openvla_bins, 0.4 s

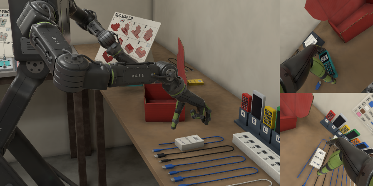R 166 101 1407, 0 94 35, 93 -13 36, 96, tips 15 -12 123, 24 106 124, 6 106 125, -10 40 66, -21 39 59. L -40 -50 1912, 1 94 35, -100 1 -2, 96, tips 15 16 121, 21 -108 123, 4 -107 125, -12 -107 121, -28 -101 104. Base. Camera 1471, -1 -94 -35

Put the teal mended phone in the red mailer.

128 128 128 128 128 128 255 128 128 128 128 128 128 128 128 128 128 128 128 128 128 128 126 146 133 128 129 128 246 127 122 127 128 132 129 128 131 129 128 130 129 128 129 129 128 128 128
